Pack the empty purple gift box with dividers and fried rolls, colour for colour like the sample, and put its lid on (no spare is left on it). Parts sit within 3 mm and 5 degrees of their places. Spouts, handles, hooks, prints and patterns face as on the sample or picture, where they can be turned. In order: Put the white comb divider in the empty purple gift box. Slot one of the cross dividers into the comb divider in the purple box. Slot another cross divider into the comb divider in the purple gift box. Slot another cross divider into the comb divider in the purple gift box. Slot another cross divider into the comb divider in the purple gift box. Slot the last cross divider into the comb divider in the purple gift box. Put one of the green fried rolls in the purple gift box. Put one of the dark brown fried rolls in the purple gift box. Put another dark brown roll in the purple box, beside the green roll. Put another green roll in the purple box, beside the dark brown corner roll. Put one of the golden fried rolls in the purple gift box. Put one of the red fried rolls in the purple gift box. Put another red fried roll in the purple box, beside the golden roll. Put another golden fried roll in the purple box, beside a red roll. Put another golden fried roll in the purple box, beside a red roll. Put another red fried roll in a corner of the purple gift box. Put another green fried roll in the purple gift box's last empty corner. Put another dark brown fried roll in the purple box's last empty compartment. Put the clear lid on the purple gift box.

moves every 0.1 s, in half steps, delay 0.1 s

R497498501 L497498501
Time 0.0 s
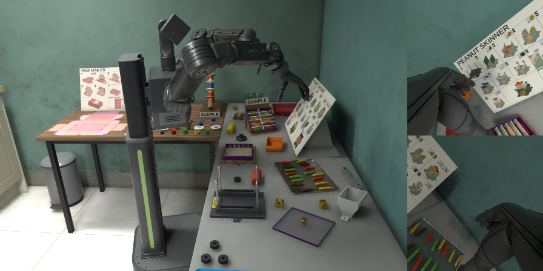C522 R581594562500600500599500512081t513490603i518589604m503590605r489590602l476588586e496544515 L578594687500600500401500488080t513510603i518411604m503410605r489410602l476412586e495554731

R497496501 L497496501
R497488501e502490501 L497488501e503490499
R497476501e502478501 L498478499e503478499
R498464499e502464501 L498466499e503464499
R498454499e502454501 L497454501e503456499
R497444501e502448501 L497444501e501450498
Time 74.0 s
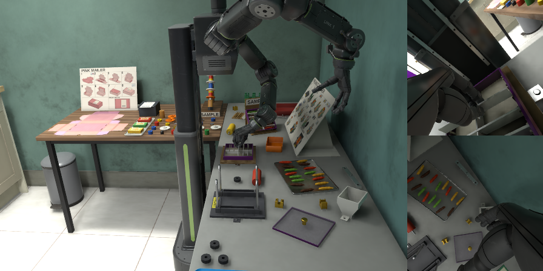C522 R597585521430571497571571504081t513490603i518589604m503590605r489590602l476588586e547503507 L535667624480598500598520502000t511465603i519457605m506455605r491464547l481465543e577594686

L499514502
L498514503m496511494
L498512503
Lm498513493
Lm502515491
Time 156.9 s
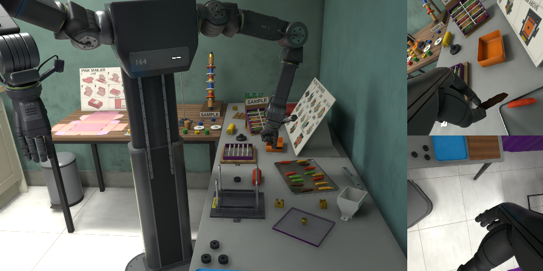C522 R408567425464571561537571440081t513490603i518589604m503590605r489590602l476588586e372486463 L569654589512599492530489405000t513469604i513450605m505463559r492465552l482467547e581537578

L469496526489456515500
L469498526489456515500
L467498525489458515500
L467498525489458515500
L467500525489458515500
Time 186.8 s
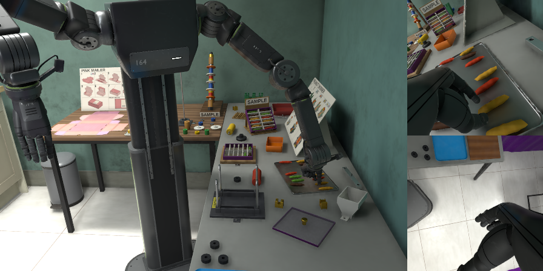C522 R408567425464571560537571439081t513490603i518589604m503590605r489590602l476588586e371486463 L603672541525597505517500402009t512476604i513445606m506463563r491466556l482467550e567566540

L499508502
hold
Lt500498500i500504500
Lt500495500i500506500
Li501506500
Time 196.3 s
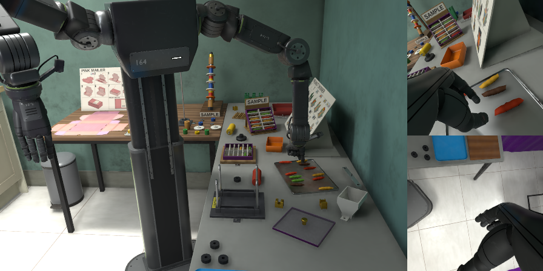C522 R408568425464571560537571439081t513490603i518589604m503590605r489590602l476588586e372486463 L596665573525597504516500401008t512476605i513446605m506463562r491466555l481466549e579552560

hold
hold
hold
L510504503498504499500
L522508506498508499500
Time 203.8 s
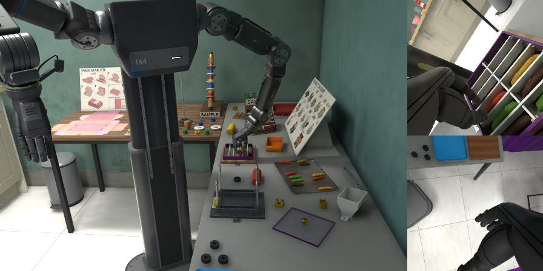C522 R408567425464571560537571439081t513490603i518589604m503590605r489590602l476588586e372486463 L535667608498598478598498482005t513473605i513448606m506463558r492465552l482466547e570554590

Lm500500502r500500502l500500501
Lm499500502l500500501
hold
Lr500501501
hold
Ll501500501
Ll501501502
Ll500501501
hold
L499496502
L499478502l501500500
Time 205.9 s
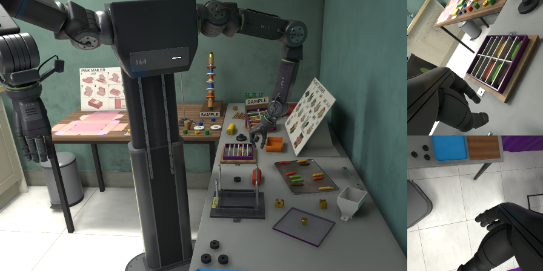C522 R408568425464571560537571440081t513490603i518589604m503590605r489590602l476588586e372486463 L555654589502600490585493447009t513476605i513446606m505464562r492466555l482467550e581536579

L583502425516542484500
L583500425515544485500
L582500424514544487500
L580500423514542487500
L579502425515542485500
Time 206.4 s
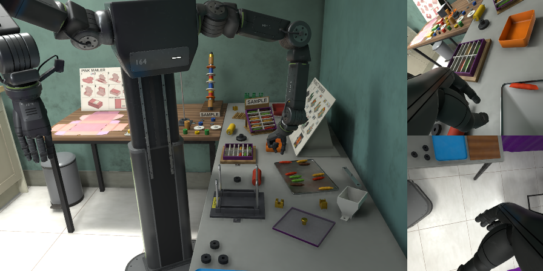C522 R408568425464571560537571439081t513490603i518589604m503590605r489590602l476588586e372486463 L574654572511599499562493422009t513476605i513446606m505464562r492466555l482467550e583538571

L579504425515542485500
L578512427514542487500
L572536428513540489500
L563560437513536489500
L542570457509526491500
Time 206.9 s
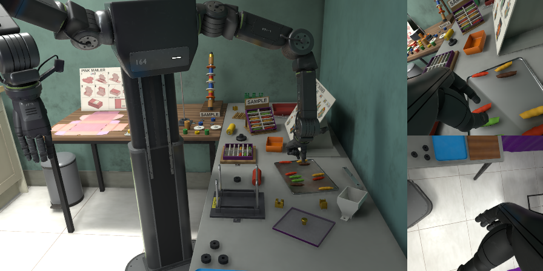C522 R408567425464571560537571439081t513490603i518589604m503590605r489590602l476588586e372486463 L594658554522597505532498405009t513476605i513446606m505464562r492466555l482467550e580549553

L520564477
L503542495
hold
L496506503
hold
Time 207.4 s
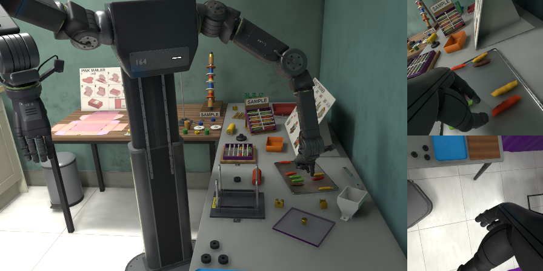C522 R408567425464571560537571439081t513490603i518589604m503590605r489590602l476588586e371486463 L598668550525597507524501403009t513476605i513446606m505464562r492466555l482467550e574558547

hold
L509506500500498500500
L520512502500496500500
L526518503498494499500
L524522502497494501500
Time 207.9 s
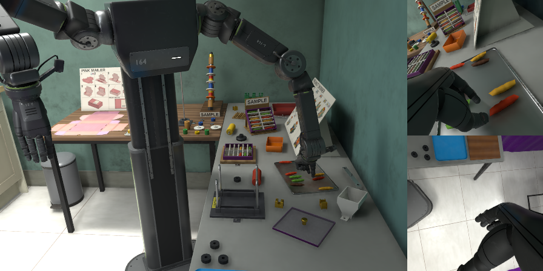C522 R408568425464571561537571440081t513490603i518589604m503590605r489590602l476588586e371486463 L600669550525597507525500403009t513476605i513446606m505464562r492466555l482467550e573560546

L515524502
L508524502500498500500
L501516503
L499508502
hold
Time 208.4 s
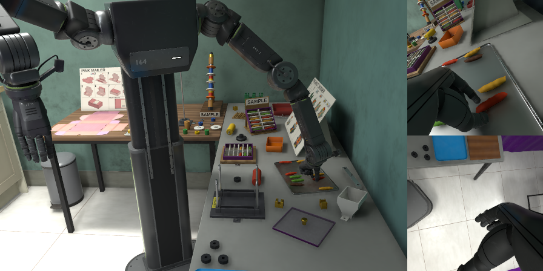C522 R408567425464571560537571439081t513490603i518589604m503590605r489590602l476588586e371486463 L603674550524597507528500404009t513476605i513446606m505464562r492466555l482467550e565569544

Lt500496500i500504500
Lt500494500i500506500
Lt500494500i500506500
Lt500494500i501506500
Lt500496499i501504499
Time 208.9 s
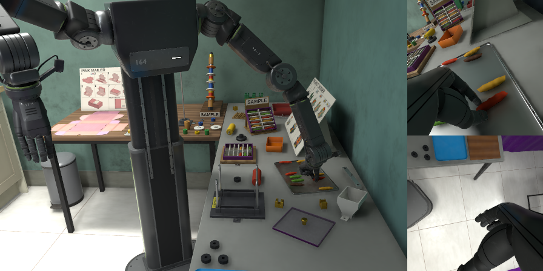C522 R408567425464571560537571439081t513490603i518589604m503590605r489590602l476588586e371486463 L603674550525597507528500404002t513472605i513450606m505464562r492466555l482467550e565569544

Lt500495498i501505498m500500499r500500498l500500499
Lm500500498l500500498
Lm500500497r500500498
Lr500499498l500500498
hold
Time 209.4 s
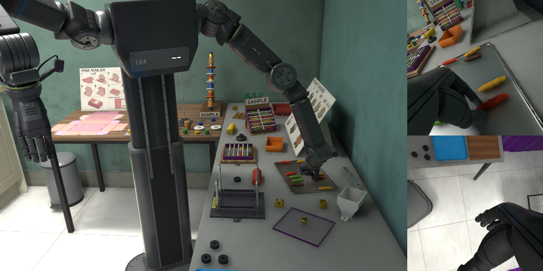C522 R408568425464571561537571440081t513490603i518589604m503590605r489590602l476588586e371486463 L603674550525597507528500404001t512471605i514451606m505463560r492467554l482467548e565569544

hold
L499478502
L498454503500498500500
L490422513497494501500
L476404526495488504500e578384553
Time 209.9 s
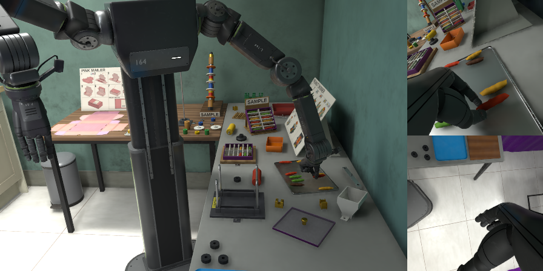C522 R408568425464571561537571440081t513490603i518589604m503590605r489590602l476588586e371486463 L603668551525597507529500404001t512471605i514452606m505463559r492466552l482467547e573560547

L453410551492480507500
L431430574490470510500t502496499m500500499
L416460588486462513500
L411480592485460515500
L409494596485458515500
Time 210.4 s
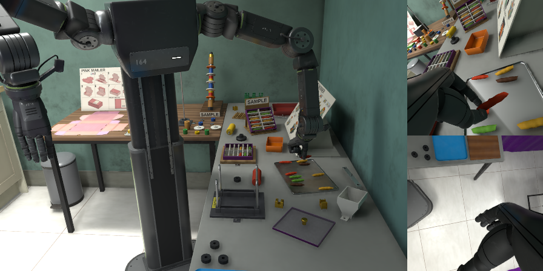C522 R408567425464571561537571440081t513490603i518589604m503590605r489590602l476588586e371486463 L591655563518598504546495411001t513471605i514452606m505463558r492466552l482467547e582543561

L411496597485458515500
L411498597485458515500
L410498599484458516500
L408500599484458516500
L408498599483458514500
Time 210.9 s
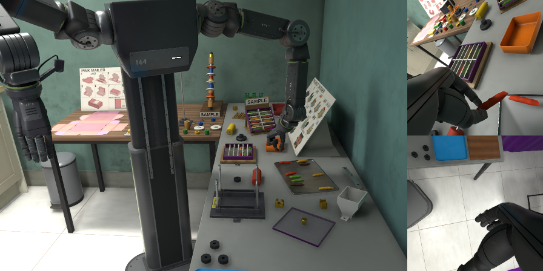C522 R408567425464571561537571440081t513490603i518589604m503590605r489590602l476588586e372486463 L569654586506600495574492433001t513471605i514452605m505463558r492466552l482467547e582536578

L410498599483458514500
L410498599483460514500
L414500601486460513500
L414500601486460513500
L416500597486460513500
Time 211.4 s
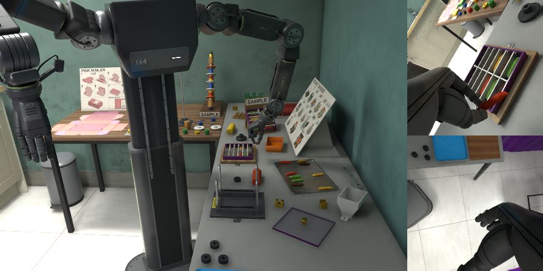C522 R408567425464571561537571440081t513490603i518589604m503590605r489590602l476588586e372486463 L551654605500599486590494457001t513471605i514452605m505463558r492466552l482467547e579537584

L419502592485462510500
L426508582486466508500
L436516569487472507500
L454528550491480504500
L471534532494486503500
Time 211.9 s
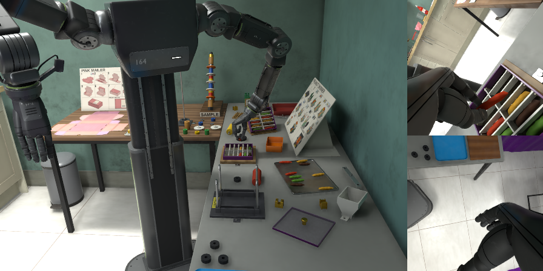C522 R408567425464571561537571439081t513490603i518589604m503590605r489590602l476588586e372486463 L535656623497597475598499483001t514471605i514452605m505463558r492466552l482467547e571546595

L484526516
hold
L496504503
Le502504492
hold
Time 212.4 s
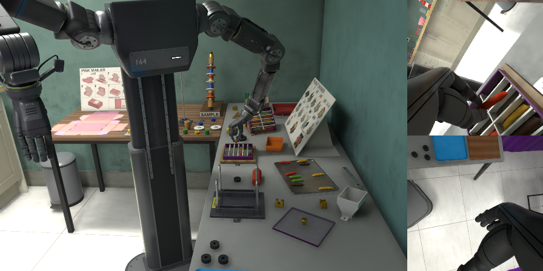C522 R408567425464571560537571439081t513490603i518589604m503590605r489590602l476588586e372486463 L532660625497596473599499487001t513471605i514452605m505463558r492466552l482467547e566553598

hold
hold
L501506503503504499500
L502514505504506497500
L500522504505508496500
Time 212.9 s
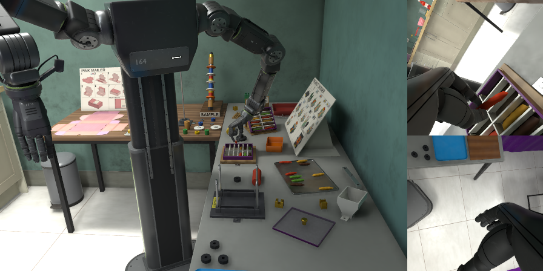C522 R408567425464571560537571439081t513490603i518589604m503590605r489590602l476588586e372486463 L532661625497596474599499486001t514471605i514452605m505463558r492466552l482467547e566553597

L498526503
L499528502
L499526502
hold
L499508502
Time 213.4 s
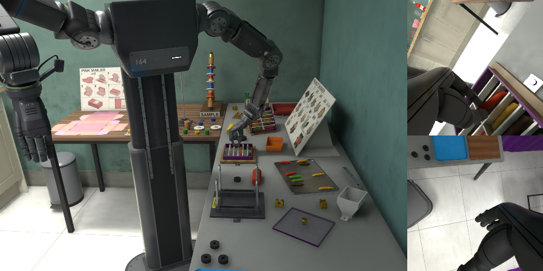C522 R408567425464571560537571439081t513490603i518589604m503590605r489590602l476588586e372486463 L532667626498597475599498483001t514471605i514452605m505463558r492466552l482467547e563557597

hold
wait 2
Lt500497499i500502499
Lt500499500i500501500
Lt500501500i500499500
Lt500501500i500499500
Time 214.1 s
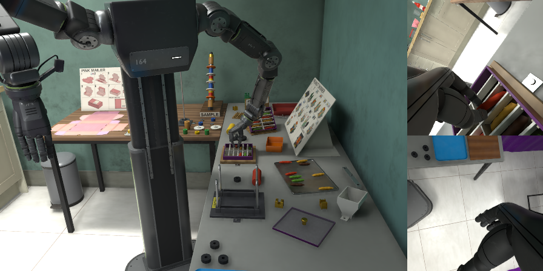C522 R408567425464571560537571439081t513490603i518589604m503590605r489590602l476588586e372486463 L532667626498597476599498483001t513471605i514451606m505463558r492466552l482467547e563558597

Lt500502500i500498500
Lt501502500i500497500
Lt500504500i499495500m500500501r500500501
Lm500500502r500500502l500500501
Lt499502500
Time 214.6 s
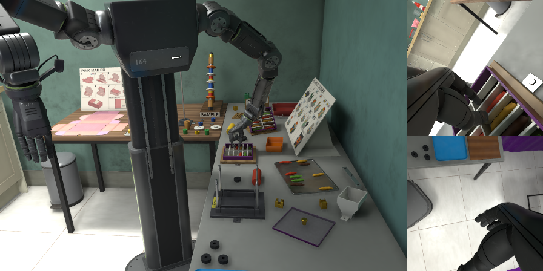C522 R408567425464571560537571439081t513490603i518589604m503590605r489590602l476588586e372486463 L532667626498597476599498483006t514475605i514448606m505463558r492466552l482467547e563558597

Lm500500502r500500502l500500501
Lm500500502l500500501
Lt500499500l500500501
Lm500500501l500500501
Ll500500501
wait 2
L500478500l501500501
L504458497500502500500
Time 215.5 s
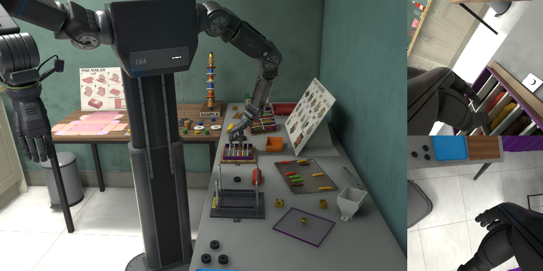C522 R408567425464571560537571439081t513490603i518589604m503590605r489590602l476588586e372486463 L532667626498597476599498483009t513476605i513445606m505463562r492466555l482467550e563558597

L522438480504510497500
L542434457508522493500
L563448437510532490500
L572468425512538491500
L576486421513540489500
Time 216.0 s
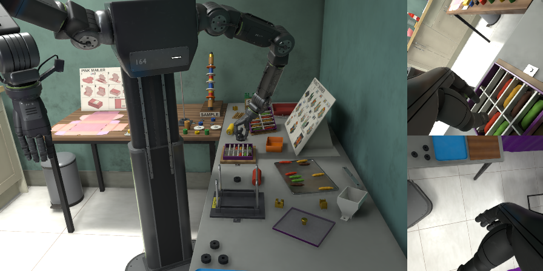C522 R408567425464571560537571439081t513490603i518589604m503590605r489590602l476588586e372486463 L540655618499598481595495469009t513476605i513445606m505463562r492466555l482467550e573544592

L579494420513540489500
L581500421512540486500
L582502420512540486500e519480462
L582502420512542486500e512488475
L583502421513542485500e508492482
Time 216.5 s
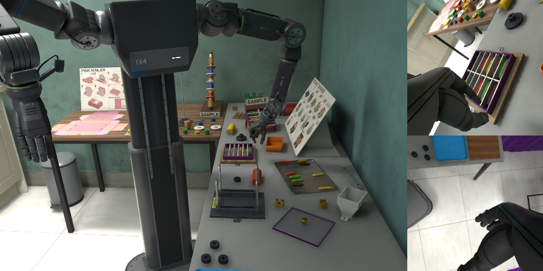C522 R408567425464571560537571439081t513490603i518589604m503590605r489590602l476588586e372486463 L557654601502599490581492441009t513476605i513445606m505463562r492466555l482467550e581536581

L583500421513542485500
L583500421513542485500
L582500420513542485500
L579500420515542485500
L579500420515542485500
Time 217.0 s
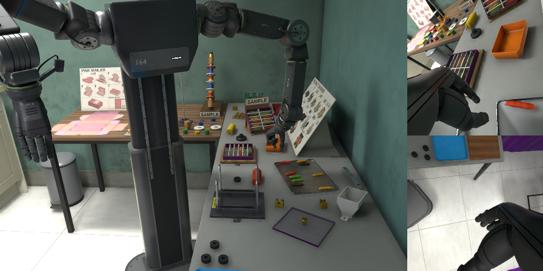C522 R408567425464571560537571439081t513490603i518589604m503590605r489590602l476588586e372486463 L575654583511599498557492418009t513476605i513445606m505463562r492466555l482467550e582536576

L576502421514542487500
L576506421512542486500
L575514423512540486500
L571536427512538486500
L560560437510534490500
